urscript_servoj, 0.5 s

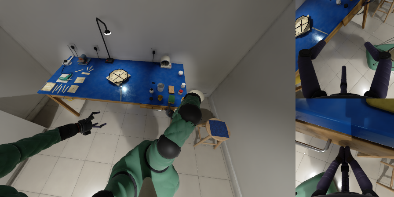R joints 71 32 58 74 140 43 -40, 322 -556 675, 64 -29 -71, -4 -94 35, 2. L joints 7 16 28 106 55 39 53, 477 45 1004, 14 -76 -63, -95 -27 12, 102. Torso joints 263. Camera 29 -46 1722, 44 -35 -83, -62 -78 0
servoj([1.2434, 0.5607, 1.0102, 1.2958, 2.4370, 0.7511, -0.6908]) # right
rq_move(250) # right
servoj([0.1258, 0.2828, 0.4930, 1.8516, 0.9664, 0.6723, 0.9299]) # left
rq_move(0) # left
set_torso([0.263])

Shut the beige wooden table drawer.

servoj([1.2190, 0.5903, 0.9718, 1.2540, 2.4316, 0.7102, -0.6519]) # right
rq_move(255) # right
